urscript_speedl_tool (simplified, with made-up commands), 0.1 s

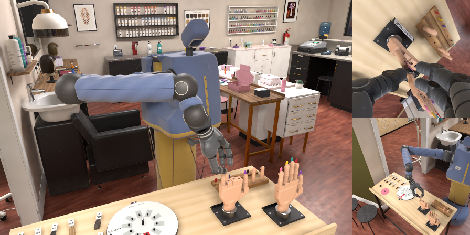R 168 522 835, 43 86 26, 36 -43 83, 14, tips 0 -19 177, 15 17 178, -15 17 178. Base. Camera 767, -1 36 93, 100 2 0

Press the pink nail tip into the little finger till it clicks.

speedl(in_tool([0.000, 0.000, 0.000, 0.00, 0.00, 0.00]), a=5)
rq_move(247)
set_thumb([0.000, 0.000, 0.000])
set_index([0.000, 0.000, 0.000])
set_middle([0.000, 0.000, 0.000])
set_base([0.000, 0.000, 0.00])
